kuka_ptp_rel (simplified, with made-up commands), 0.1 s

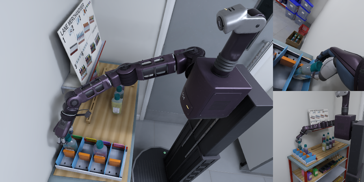R joints 74 3 -86 31 103 -48 -42, 642 38 188, 0 -1 -100, 50 87 -1, 27, tips 12 16 105, 20 55 105, 5 57 105, -8 36 47, -18 35 43. Torso joints 865. Base. Camera 448 432 954, -15 -66 -73, -99 10 12

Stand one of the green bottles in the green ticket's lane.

PTP_REL {A1 -0.01, A2 0.04, A3 -0.02, A4 0.08, A5 -0.02, A6 0.02, A7 0.05}
GRIP(12.6)
SET_thumb({thumb_x -0.1, thumb_y -6.0, thumb_z 1.1})
SET_index({index_x 0.4, index_y 1.9, index_z 0.1})
SET_middle({middle_x -0.2, middle_y 3.4, middle_z 1.0})
